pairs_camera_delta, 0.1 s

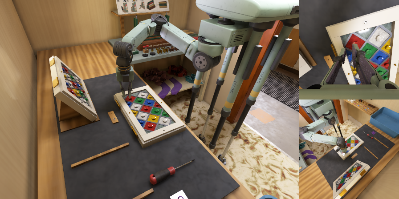R -126 -34 910, -2 79 62, 97 -13 19, 18. Base. Camera 622, 3 -79 -61

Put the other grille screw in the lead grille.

position x=-11 y=+22 z=-29 rotation rx=+0.1 ry=-21.4 rz=-16.6 | base forward=+0 left=+0 turn_left=+0.0
